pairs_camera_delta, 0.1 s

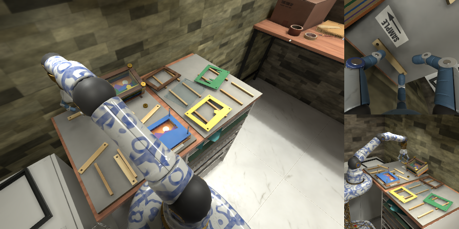R -421 -23 789, -3 62 78, -41 71 -58, 61, tips 0 -48 147, 28 17 135, -31 18 138. Base. Camera 663, 0 -64 -77

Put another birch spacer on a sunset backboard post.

position x=-2 y=-3 z=+3 rotation rx=+0.0 ry=+7.0 rz=+9.1 grip=-15 thumb thumb_x=+0 thumb_y=+12 thumb_z=-10 index index_x=-3 index_y=-2 index_z=-3 middle middle_x=+8 middle_y=-4 middle_z=-6 | base forward=+0 left=+0 turn_left=+0.0
